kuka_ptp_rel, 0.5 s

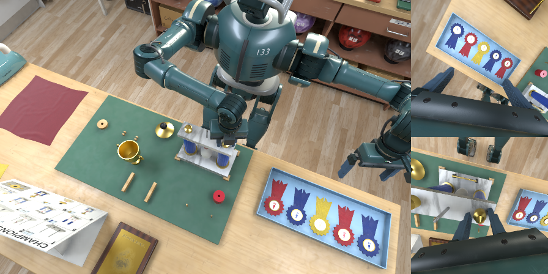R joints 107 5 -90 85 -73 93 -125, 415 58 225, 0 0 -100, -44 90 0, 37. L joints 115 84 -83 104 -87 111 -140, 382 462 295, 20 7 -98, 34 -94 1, 110. Torso joints 404. Base. Camera 771 136 984, -41 -18 -90, -41 91 1

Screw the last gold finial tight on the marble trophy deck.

R: PTP_REL {A1 0.23, A2 0.22, A3 -0.30, A4 0.04, A5 0.36, A6 -0.38, A7 10.13}
R: GRIP(0.0)
L: PTP_REL {A1 0.01, A2 -0.04, A3 0.00, A4 0.03, A5 0.01, A6 0.02, A7 0.06}
